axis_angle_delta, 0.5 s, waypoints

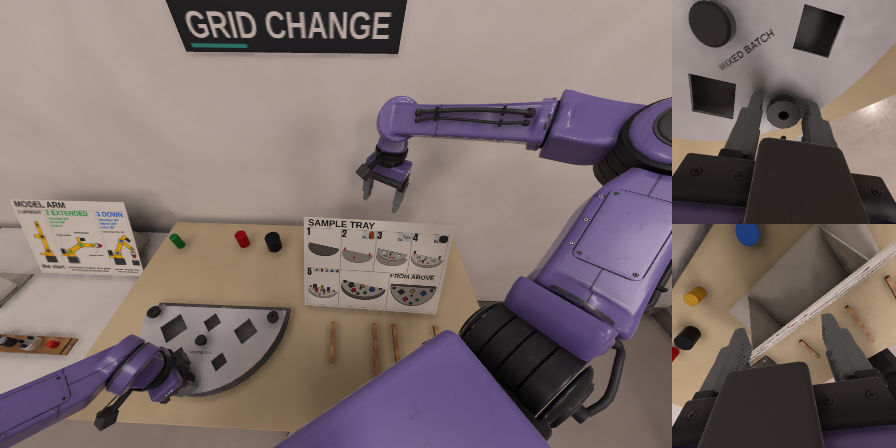R 452 -352 325, 0 0 -100, -90 -44 0, 74. L 364 251 61, 0 0 -100, -95 -31 0, 42. Base. Camera 119 -37 732, 58 -31 -75, -47 -88 0

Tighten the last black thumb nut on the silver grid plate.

left position: 0.0 0.0 0.0; rotation: 0.00 0.00 -1.00 56.9; gripper: 0.0
base: 0.0 0.0 0.0
